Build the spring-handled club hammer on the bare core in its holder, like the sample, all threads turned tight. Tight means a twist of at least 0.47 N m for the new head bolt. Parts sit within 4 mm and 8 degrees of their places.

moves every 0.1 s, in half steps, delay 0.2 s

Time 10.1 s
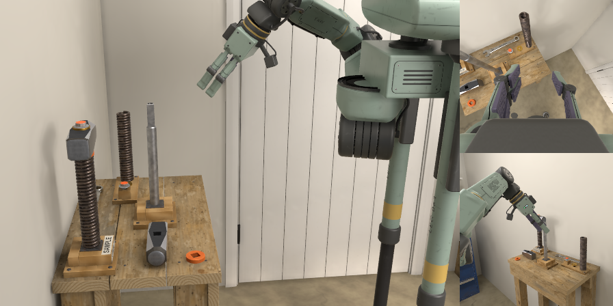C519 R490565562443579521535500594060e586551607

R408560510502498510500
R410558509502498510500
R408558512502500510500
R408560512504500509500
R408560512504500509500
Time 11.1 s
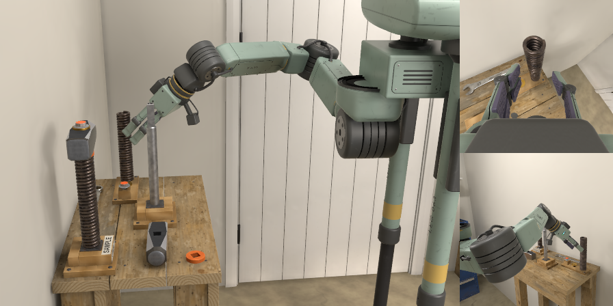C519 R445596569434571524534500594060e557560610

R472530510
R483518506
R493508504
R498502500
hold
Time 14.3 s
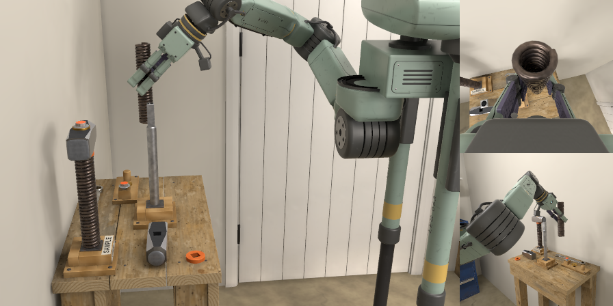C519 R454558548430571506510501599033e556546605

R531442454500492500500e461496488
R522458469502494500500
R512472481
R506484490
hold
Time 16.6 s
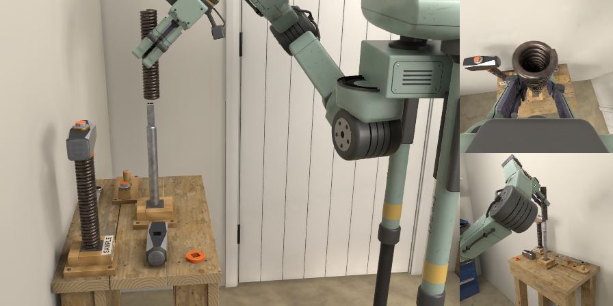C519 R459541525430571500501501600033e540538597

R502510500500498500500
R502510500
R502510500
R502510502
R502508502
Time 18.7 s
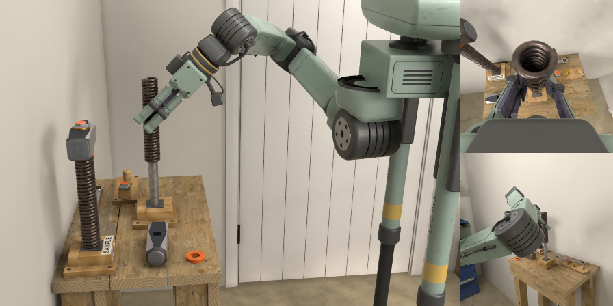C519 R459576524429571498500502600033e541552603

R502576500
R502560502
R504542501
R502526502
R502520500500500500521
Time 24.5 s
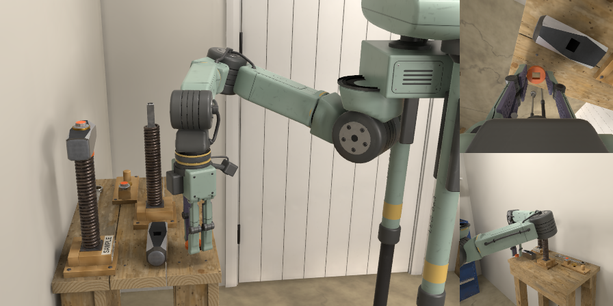C519 R484617481500600500454500589034e497559570

R482400549502512500500
R481400551502514500500
R479400554502514500500
R477402556500514500500
R475402557500514500500e536462517
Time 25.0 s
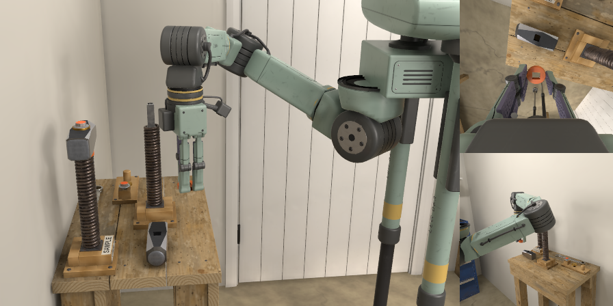C519 R480591492500600499463501593034e505549577

R475406557502516500500e535460511
R474408559502516500500e530464506
R470412562500516500500e528470504
R463426565500514500500
R461446564502512500500
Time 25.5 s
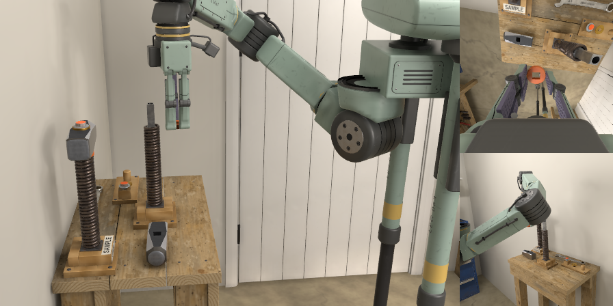C519 R473566508500600499476501597034e514540580

R456476559502512502500
R456498553502510502500
R469514535
R483518518500502500500
hold
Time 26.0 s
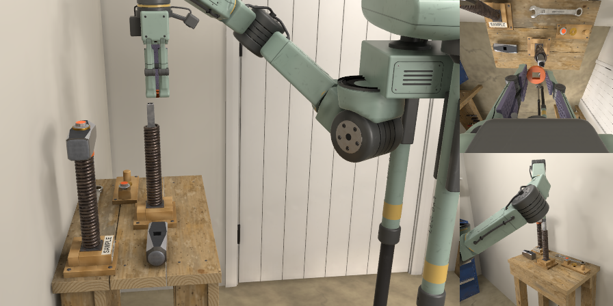C519 R463557523500600499486501599034e517537582

R500504500
hold
hold
R494504499
R487506499
R489510498
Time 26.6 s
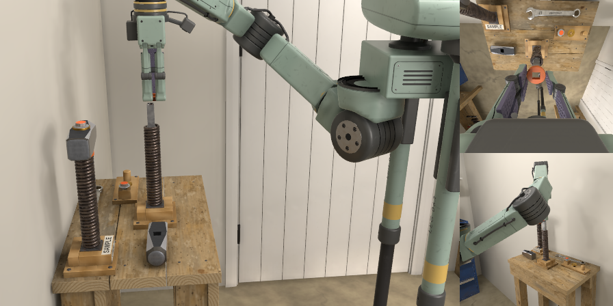C519 R462559524500600499487501599034e517539583

R496512499
R500512500
R500508500
hold
R500502500
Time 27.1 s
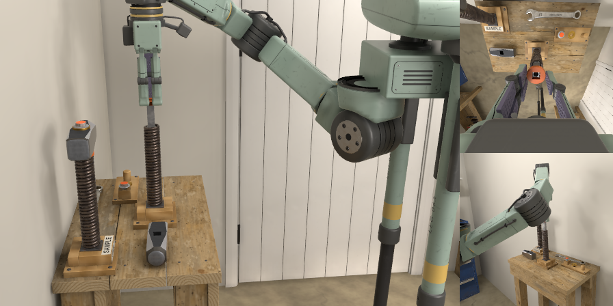C519 R460562524500600499487501599034e516540583

hold
R500500500
R500500500
R500506500
R500514500
R500526500
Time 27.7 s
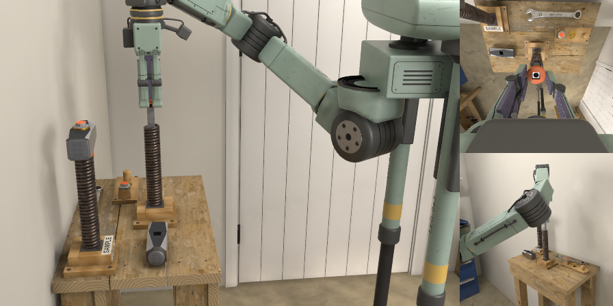C519 R460563524500600499487501599034e516541583

R500532500
R500536500
R500534500e504510509
R500524500
R500514500500500500516
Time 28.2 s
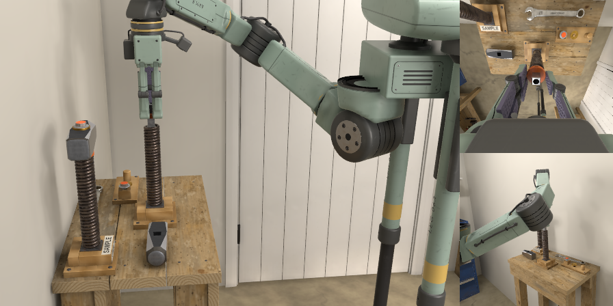C519 R460569524500600499487501599034e516544585

R500506500
hold
hold
R500500500
hold
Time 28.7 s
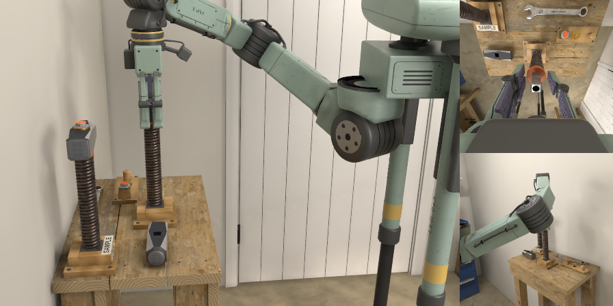C519 R460573524500600500487501599047e517545586

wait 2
R500488500
R500474500
R500454500
R502440500
R502446500500502502500
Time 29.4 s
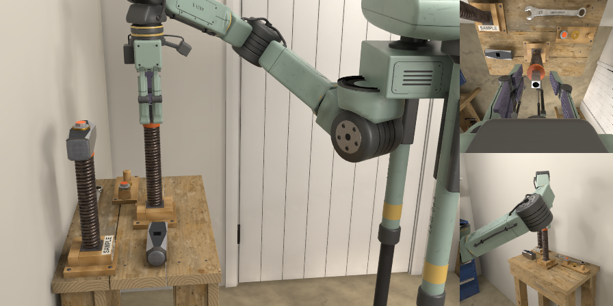C519 R460569524500600500487501599050e516544585

R506462499500506502500
R516482499502520500500
R527498494502536498503
R534516486500552500500
R535530474500562500505e531478512
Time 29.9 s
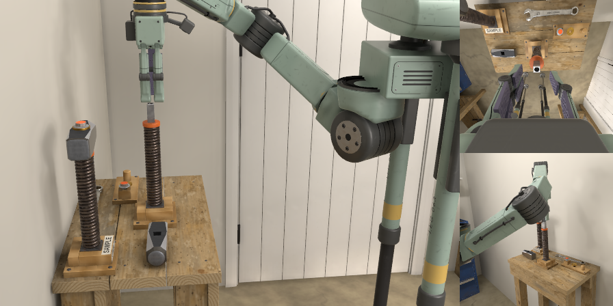C519 R462559523500600500497500600050e518538582

R526546460500566500500e519480502
R515560448500566500500e489504494
R506570441498564500500e463532492
R501572438498560500503e456534485
R497570439498560500500e455532479
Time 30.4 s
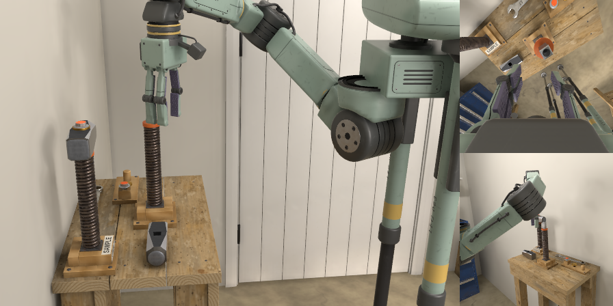C519 R469571514500600501551500586055e522535583

R495570438500560500500e454530475
R493574438498558500500e457524473
R493576438498560500500e455534473
R493574442498558500500e456532469
R494574444500556500500e464520465
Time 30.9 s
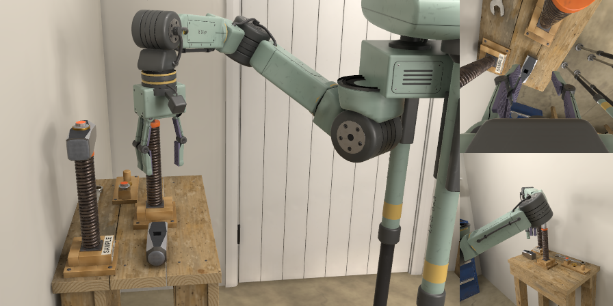C519 R468590497500600500588500548058e509542577

R494574454500546500500
R495570468498532500500
R499556484498518500500
R499536494
R500516498
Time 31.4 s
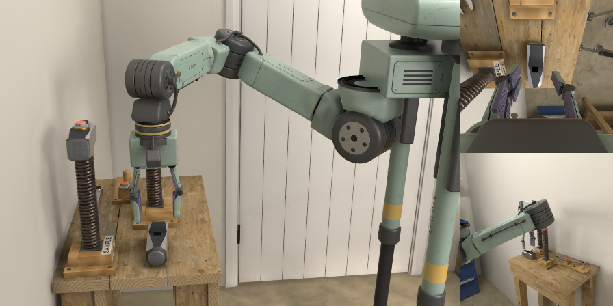C519 R466609486501600500600499509058e500548569

hold
hold
hold
R500504500
R498510500
R498514500
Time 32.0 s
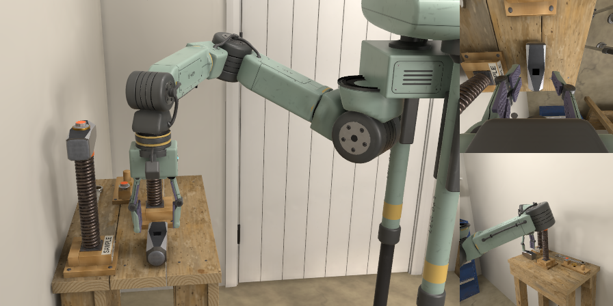C519 R466612485500600500600500508058e499550569

R500518500
R500532500
R500546500
R500546500
R500532500
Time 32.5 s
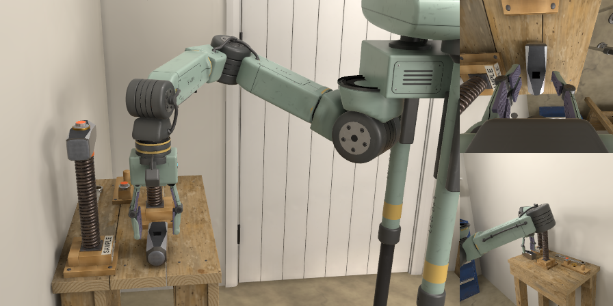C519 R466617485500600500600500508058e499552569

R500518500
hold
R500500500
R500498500500500502460
R500500500500500502460
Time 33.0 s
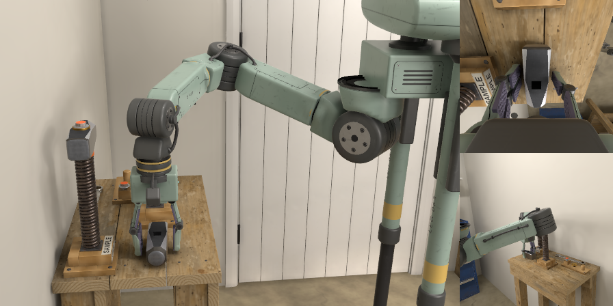C519 R466625485500600500600500508058e497556570

R500500500500500500460
R500500500500500498460
R500500500500500500460
R500500500500500500462
hold
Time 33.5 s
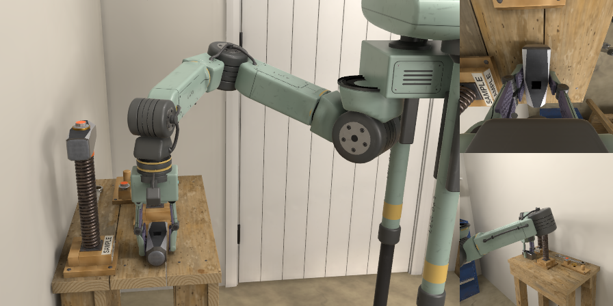C519 R466624485500600500600500508038e497556570

hold
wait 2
R500488500
R500472502500502500500
R498444502500512502500
R499420506500526502500e511476504
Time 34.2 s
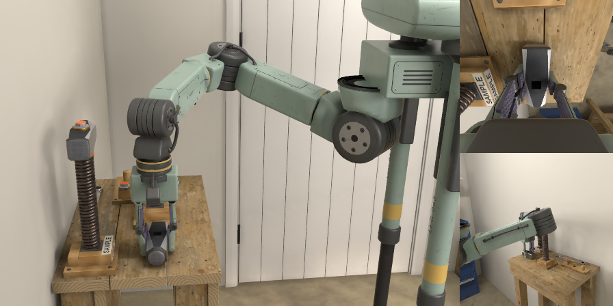C519 R466624485500600500600500508037e498556570

R497402513500544500500e512482508
R494406520500560500500
R493414522500568500500e518470506
R494420522500572500500e514480507
R493420522500574500500
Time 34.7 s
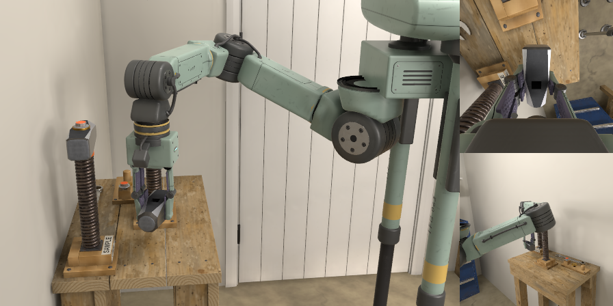C519 R465606488500600500597500478037e501549571

R493424522500572500500e517470502
R493424522500574502500e515478503
R493426522500574500500
R493426524500576500500e518468498
R493426524500576500500e514476499
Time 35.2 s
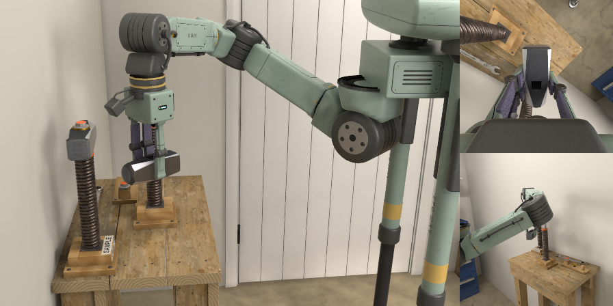C519 R463587494500600500563500423037e505543572

R493432524500574500500e518470498
R491432526502578500500e518472496
R492436528502576500500e514478497
R490440531500576502500
R491444535500578502500e517480502
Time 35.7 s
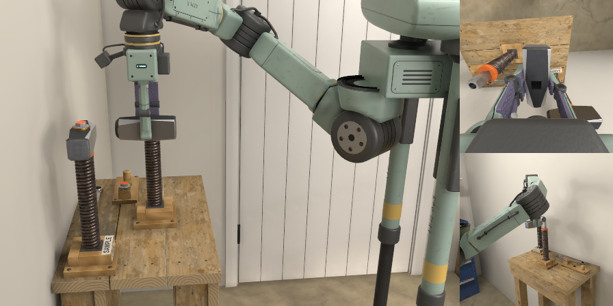C519 R461570500501600500498500400037e509536572

R494450538500580500500e517486504
R497460542500578500500e524482507
R498466546502580500500e521490514
R502476549502578500500e523494520
R503490551500576500500e530492524
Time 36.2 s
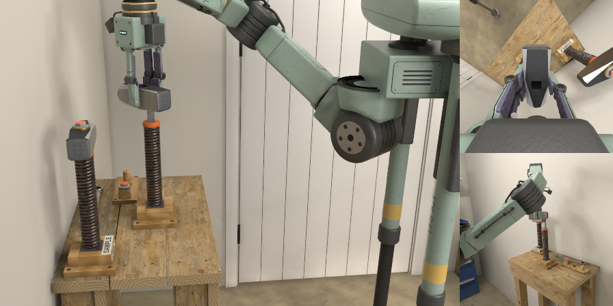C519 R459557510500600500433500426037e514531573

R504498548500568500500e522506528
R505502540500556500500e516514525
R503506524500534500500
R503506512500518500500
R503502505
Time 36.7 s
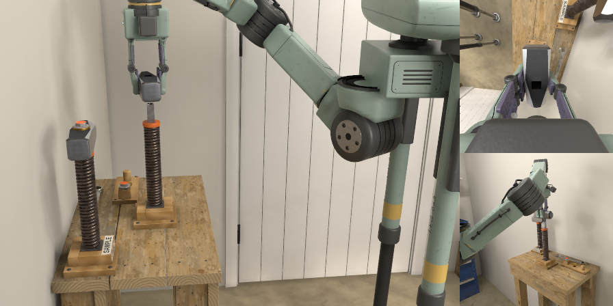C519 R460556522500600500402500480037e520532579

hold
hold
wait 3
R502492498
hold
hold
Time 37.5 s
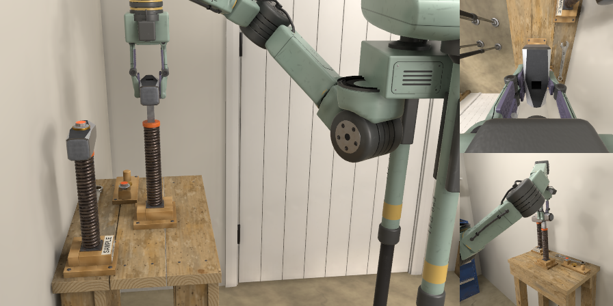C519 R460558524500600500401500488037e521532581

hold
R502496500
R502502500
R500504502
R500504502
R500502502
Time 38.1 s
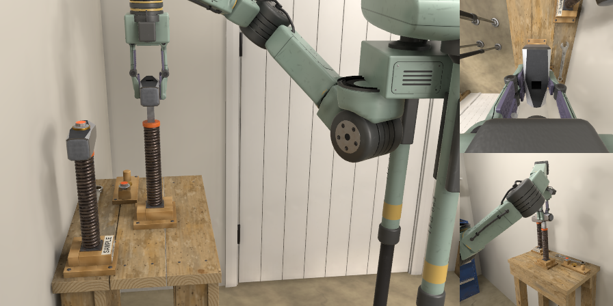C519 R460559523500600500401500488037e521532581

R502500500
hold
hold
hold
R502502500
